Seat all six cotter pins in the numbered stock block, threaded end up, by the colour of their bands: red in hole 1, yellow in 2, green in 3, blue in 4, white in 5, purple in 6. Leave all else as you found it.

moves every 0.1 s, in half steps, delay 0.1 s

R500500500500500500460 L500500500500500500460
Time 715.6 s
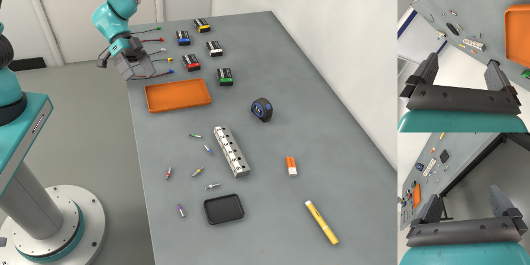C551 R416654290588545515492546412094 L464655429551553432546550573094

R508500506500494500460 L503498497504506493460
R520502516500486500463 L511496493512516483460
R537508528498474500500 L520494487523532468460
R551512544496460501500 L528490481532546453460
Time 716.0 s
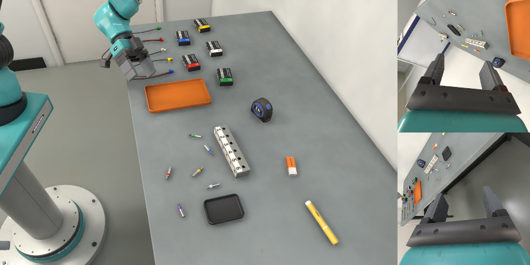C551 R419654293586545522498546411067 L465654428549553431557541571067

R562514555495452503500 L536488477538556442460
R565516559493450504500 L537486475538560436466
R568518562491448504500 L539488474538562434500
R564518565489448507500 L539488474536560432500
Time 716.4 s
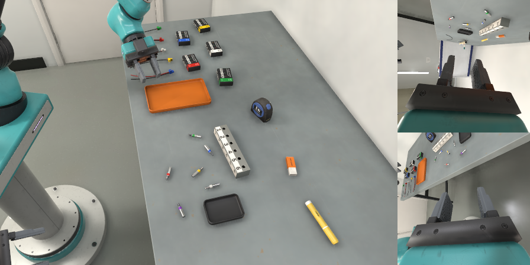C551 R432658304572549549529542414052 L473652423542552426590489543031

R565520567485450508500 L539488474535560430500
R564522565483454506500 L537488475533560431500
R567522567481454506500 L537488475531560429500
R565520569479456507500 L539488474526560428500
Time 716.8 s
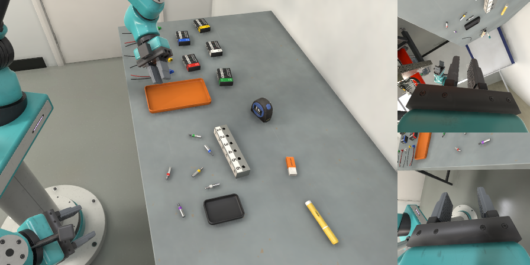C551 R447663319547559566558535427052 L482649417533552421578438491020

R566518571477458505500 L539488474524560427500
R566518573476460503500 L537488473524558425500
R569518574474462502500 L539490472521558423500
R567516577473466500500 L539490472519558424500
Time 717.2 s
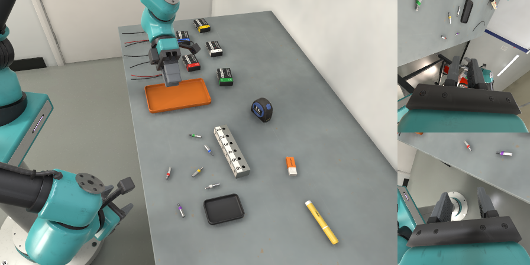C551 R461667334522572566578527444052 L490647412525550417520414453020

R566516579471468499500 L539490472517558424500
R564514582470470495500 L537490473517558422500
R563514586472472492500 L537492473512558421500
R562514588472474492500 L538492471510558422500
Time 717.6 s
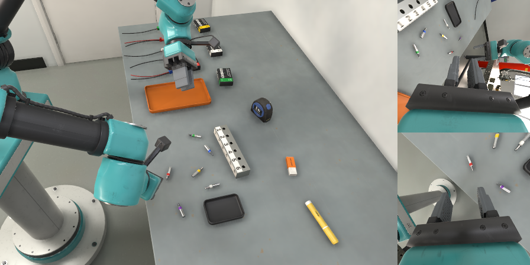C551 R476670351509585552591515461052 L499644406516549414448430451020

R557518585473476492500 L538494471509554424500
R553522586475478489500 L536494471507552424500
R539528569481484490500 L529498477504542437500
R522530542488490494500 L521500483501528459500
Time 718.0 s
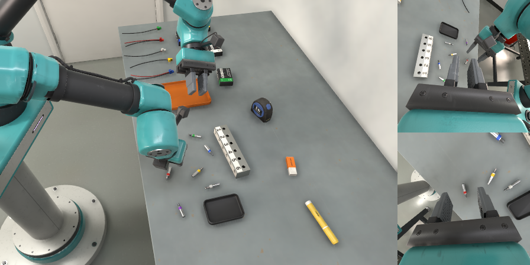C551 R488675370506593535597503476052 L507643399507547412405476479020

R509526521495496497500 L512500489500516475500
hold
R500500500500500498500 L500498500
L500500500500500500500
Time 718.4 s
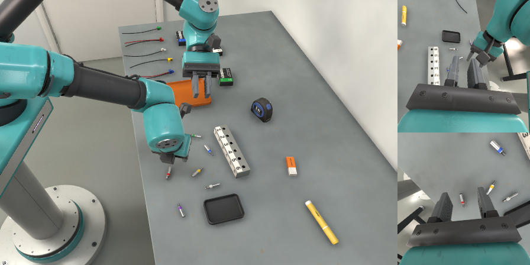C551 R490679374507595532598500479052 L509643397506546412401491489020

R500500498500500500468
R497506497 L500500500
R493512496
R486522495
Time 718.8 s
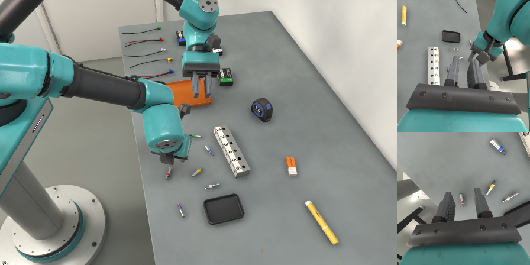C551 R490680373507595532598500479035 L509643397505546412401491489020

R482534494500498500500
R484544493
R491548496
R495542497
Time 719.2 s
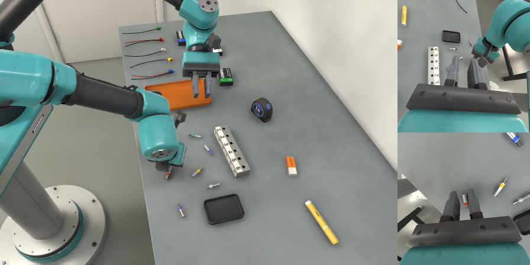C551 R487687372507595532598500480020 L509643397506546412401491489020

R498530499
R502514500
R500506500
R500502500
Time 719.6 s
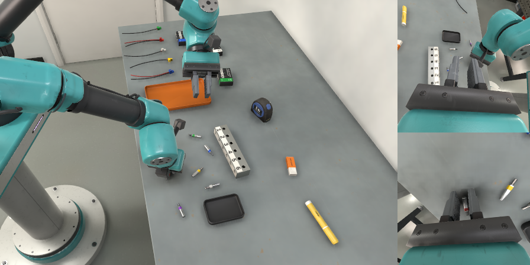C551 R486693372507595532598500480020 L509643397506546412401491489020

hold
R500502500500500500480
hold
hold
hold
